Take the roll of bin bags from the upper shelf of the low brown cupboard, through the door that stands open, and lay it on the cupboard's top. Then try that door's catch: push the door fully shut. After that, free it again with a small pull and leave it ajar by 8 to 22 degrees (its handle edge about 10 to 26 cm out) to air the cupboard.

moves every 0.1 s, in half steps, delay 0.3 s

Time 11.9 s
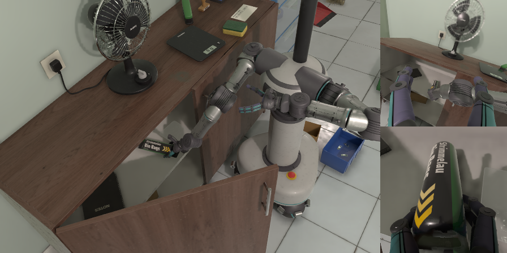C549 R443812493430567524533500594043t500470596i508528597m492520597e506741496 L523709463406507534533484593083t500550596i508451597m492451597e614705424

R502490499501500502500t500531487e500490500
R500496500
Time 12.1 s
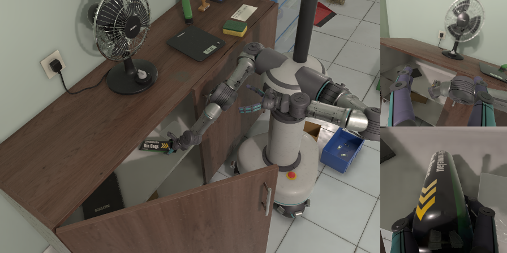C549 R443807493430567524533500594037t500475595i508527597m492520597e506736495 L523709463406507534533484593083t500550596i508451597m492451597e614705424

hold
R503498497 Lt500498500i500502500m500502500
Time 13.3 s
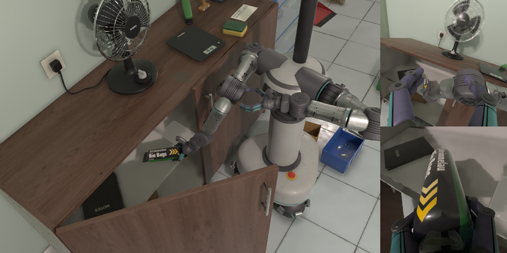C549 R454797473425566502505503600037t500475595i508527597m492519596e515724491 L523709463406507534533485593055t500535596i508468597m492468597e614705424

R546456422497466503500e496474507 L513508438496502495500t500487499i500515498m500515498
R539442432497470503500e489466514 L513508438496500495500t500501500i500501500m500501500
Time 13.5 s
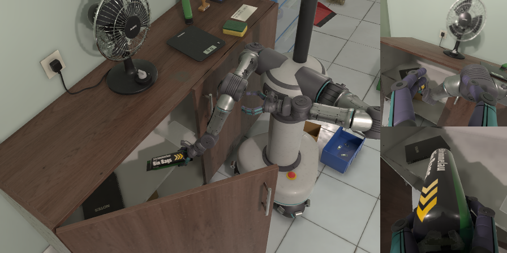C549 R460793464424564491491504600037t500475595i508527597m492519596e516721491 L524710458406509534533485593050t500532596i508470597m492470597e617704425

R528424454497480503500e482452524 L513510438497500497500t500498500
R516406475498488501500e477442534 L513510438497500497500
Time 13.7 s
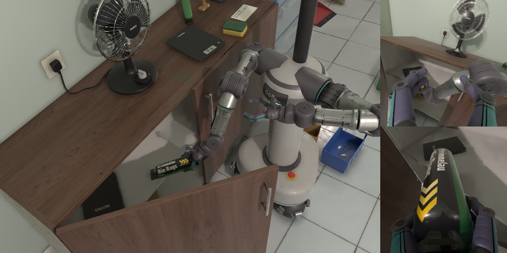C549 R465790454426564480477505597037t500475595i508527597m492519596e516719491 L526711451407511535533485593046t500529596i508473597m492473597e620703427

R507396490e475440543 L513510438496500495500
R502394499e486442539 L516508439496500493500
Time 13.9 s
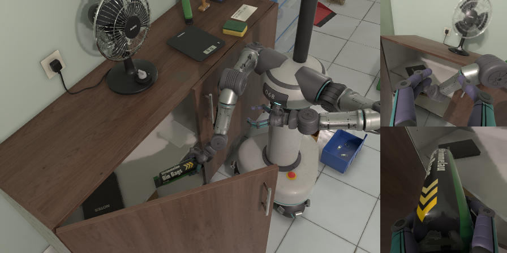C549 R470784447428563471466505594037t500475595i508527597m492519596e515715492 L527712445407513535533486593034t500525596i508480596m492480596e622702428

R501394502 L518508441494502493500
R500394500 L520510440493502492500
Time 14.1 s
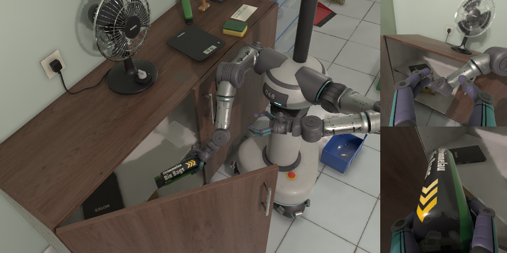C549 R471774443429562467462506592037t500475595i508527597m492519596e513709496 L529713438407514535533487593041t500527597i508475597m492475597e623702429

R500396500 L523510441493502492500
R501396502 L526508445493502492500
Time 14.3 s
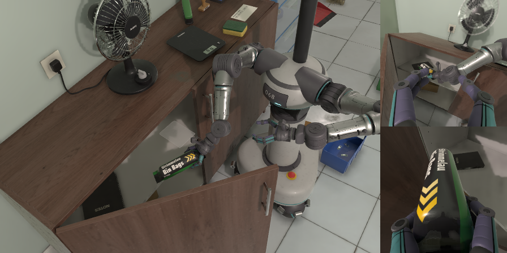C549 R472763443430563466461506592037t500475595i508527597m492519596e511702501 L530714431408517535533487594042t500527597i508474597m492474597e624702429

R501396502 L529510444493502490500
R501394502 L529510444492502488500
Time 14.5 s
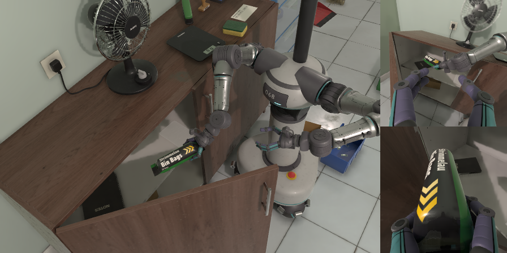C549 R472751443430563466461506592037t500475595i508527597m492519596e512696505 L532715424409521535533488594042t500527597i508474597m492474597e623702429

R497396503 L532510447492502488500
R490400509501502502500 L535510450490502486500
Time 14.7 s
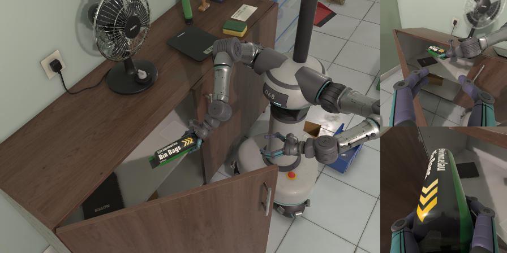C549 R472740443430563466461506592037t500475595i508527597m492519597e512692508 L535716418410524535534490594042t500527597i508474597m492474597e623702429

R466420527501510504500 L538508451490502486500
R442446544501518504500 L540510453489502484500
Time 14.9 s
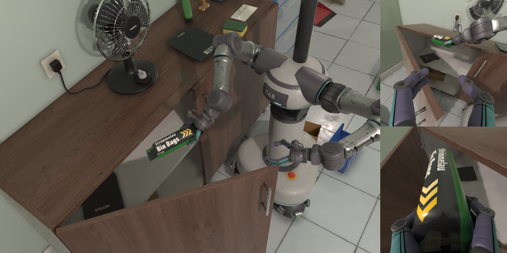C549 R472729443430563466461506592037t500475595i508527597m492519597e512689511 L538718412411529535534491593042t500527597i508474597m492474597e622701429

R426476553501522502500 L543510454487502485500
R421496558503524503500 L543510454487502485500
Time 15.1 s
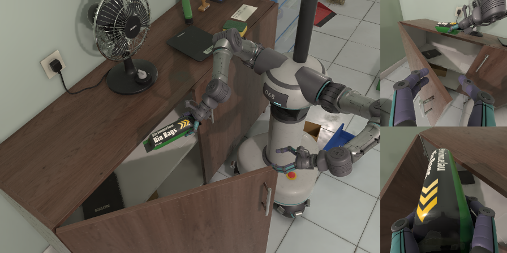C549 R471718444429563467462506592037t500475595i508527597m492519596e512688513 L542719406413535535535493594042t500527597i508474597m492474597e621701428

R418506561503526503500 L543508454489504484500
R417508559503526503500 L542508457489504484500
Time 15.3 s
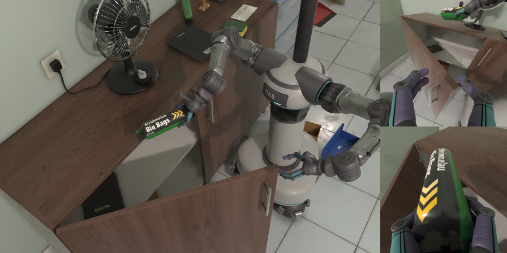C549 R465712449427562472468505595037t500475595i508527597m492519597e511688515 L547720401416541534535494593042t500527597i508474597m492474597e620701428

R419508559503526503500 L535508463490502486500
R420508561503524503500 L528508469491502490500
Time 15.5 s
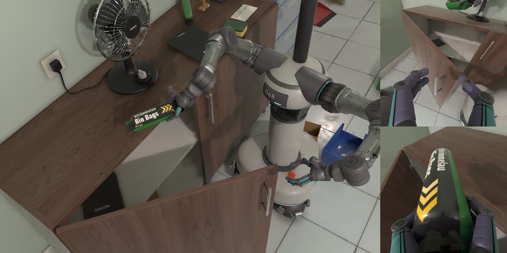C549 R456712455424562479476504597037t500475595i508527597m492519597e508689516 L552721396418547533535497593042t500527597i508474597m492474597e619701427

R423514558503522503500 L516504483496500493500
R431522549503522503500 L505500494
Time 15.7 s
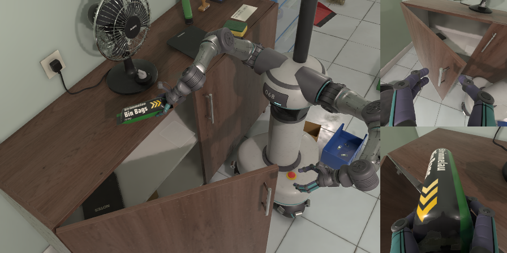C549 R447713462422562487486503599037t500475595i508527597m492519597e505691517 L556722391422554532537498593042t500527597i508474597m492474597e616702426

R454534534501516502500 L500498500500500500500
R475544520501508502500
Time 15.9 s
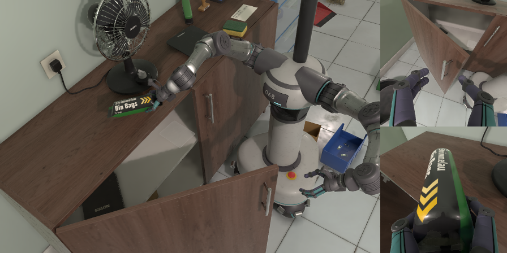C549 R438714469421561496495501600037t500475595i508527597m492519596e501694517 L560723387424558531537500593042t500527597i508474597m492474597e614703425

R490540509
R499530502
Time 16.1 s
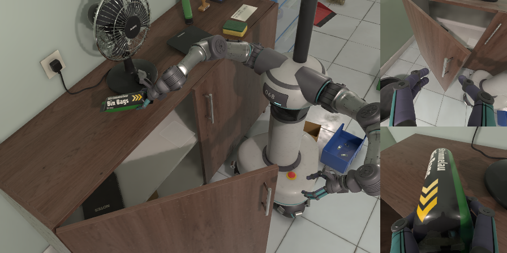C549 R430716474420560503504500600037t500475595i508527597m492519596e498698517 L560724387425559530537500593042t500527597i508474597m492474597e613703425

R502522499
R500520500
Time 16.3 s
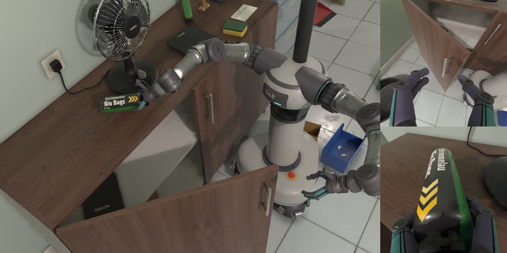C549 R427721477420560506507500600037t500475595i508527597m492519596e496700517 L560723387425559530537500593042t500527597i508474597m492474597e613703425

R500520500
R502518499
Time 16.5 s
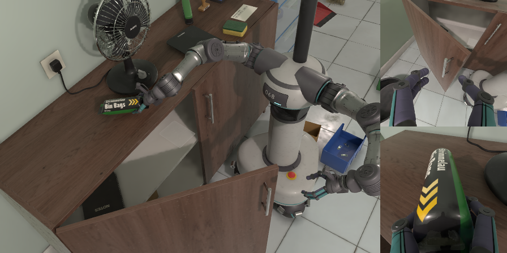C549 R427725477420560506507500600037t500475595i508527597m492519596e496700518 L560723387425559530537500593042t500527597i508474597m492474597e613703425

R502510499
hold
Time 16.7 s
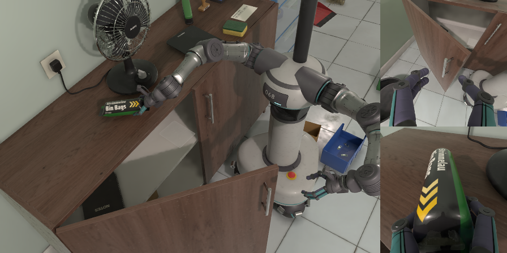C549 R427728477420560506507500600037t500475595i508527597m492519597e496700518 L560723387425559530537500593042t500527597i508474597m492474597e613703425

Rt500530489
hold
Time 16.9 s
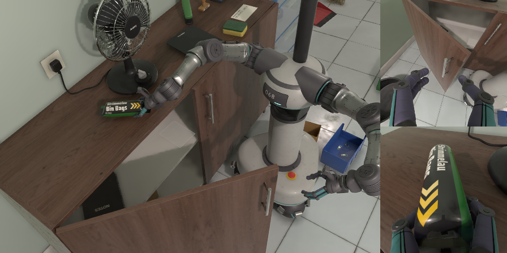C549 R427730477420560506507500600037t500475595i508527597m492519597e495701518 L560723387425559530537500593042t500527597i508474597m492474597e613703425

R500500500t500524493i500474493m500475490 L500502500
Rt500509499i500491499m500491498 L493520504501504502500
Rt500499500i500501500m500501500 L483542507501506504500
R501500502 L478560511502508506500
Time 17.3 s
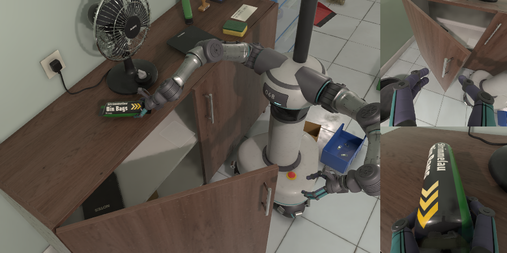C549 R427730477420560506507500600037t500475595i508527597m492519597e495701518 L560723387425559530537500593042t500527597i508474597m492474597e613703425

L474570512504510505500
Rt500501500i500500501m500500499 L468580513504512505500
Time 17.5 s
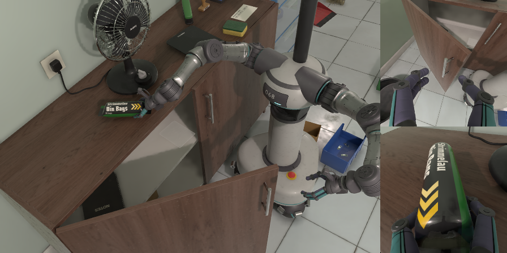C549 R427730477420560506507500600038t500475595i508528597m492520597e495701518 L559725387425558531538500592042t500527597i508474597m492474597e613704425

Rt500498500i500502500m500502500 L465586514502514508500
Rt500494501i500506500m500508500 L461584518502514508500
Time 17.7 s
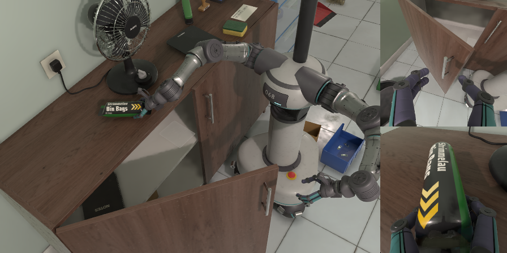C549 R427730477420560506507500600042t500473595i508530597m492522597e495701518 L557732388425557534541500591042t500527597i508474597m492474597e613706424

R502496499t500489500i500509499m500516499 L458576521504512505500
R504482499t500485500i500511500m500520498 L453556526503508503500
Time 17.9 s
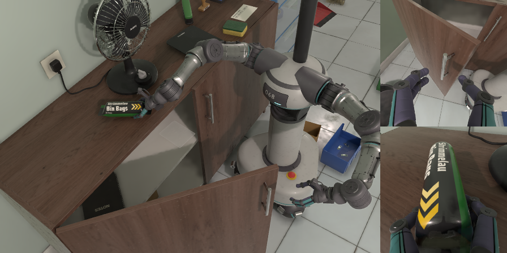C549 R427730477420560506507500600042t500473595i508530597m492522597e495701518 L554740389425555538545499589042t500527597i508474597m492474597e611709422

R506466500t500487500i500511500m500516499 L451534531
R511448501t500490501i500510500m500511500 L455518530
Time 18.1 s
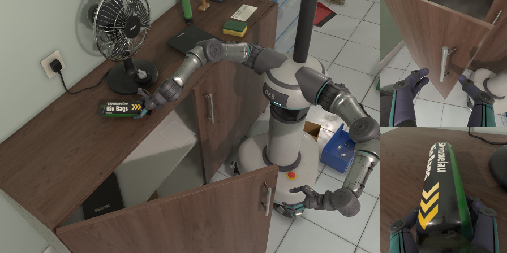C549 R427730477420560506507500600046t500471595i508532597m492525597e495701518 L549750391426552542550500587042t500527597i508474597m492474597e608714420

R515434500t500495501i500506500 L461508524
R522420498i500502500m500502501 L470504517
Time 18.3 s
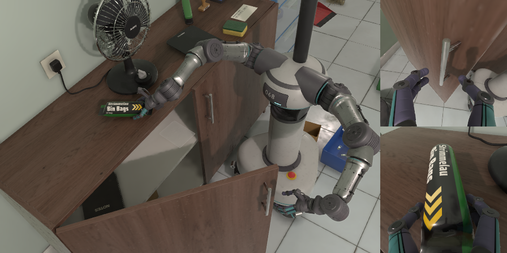C549 R427729477420560506507500600062t500463595i508538597m492535597e495700518 L544756394427550546553500585042t500527597i508474597m492474597e604717419

R530412497i500499500 L474504518
R533418499i500498500m500499500 L483502526
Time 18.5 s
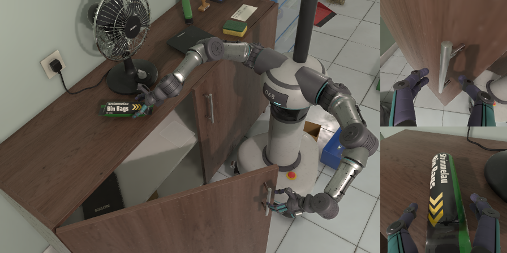C549 R428724477420560506507500600078t500456596i508545597m492544596e497699518 L539759397427550546553500585042t500527597i508474597m492474597e602717419

R531428499 L487500535501502502500
R525442499 L488498545
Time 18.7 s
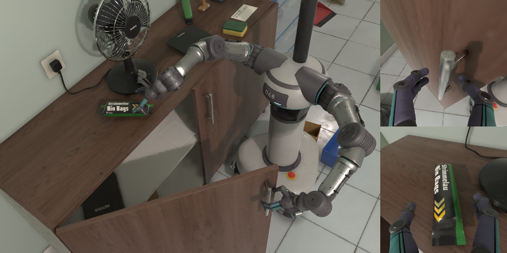C549 R430715477420560506507500600082t500454596i508547597m492546597e498697518 L536759399427550546553500585042t500527597i508474597m492474597e600717419

R518456499 L487498550500502500500
R510476499 L483498557
